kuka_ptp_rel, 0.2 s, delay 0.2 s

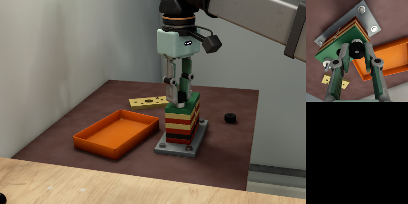R joints 31 103 142 142 0 -102 3, 676 -370 119, 1 0 -100, 55 84 0, 23. Torso joints 513. Base. Camera 490 371 399, 29 -89 -36, -95 -30 -3

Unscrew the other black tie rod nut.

PTP_REL {A1 0.08, A2 0.02, A3 -0.7, A4 -0.7, A5 0.20, A6 0.31, A7 -24.07}
GRIP(13.7)
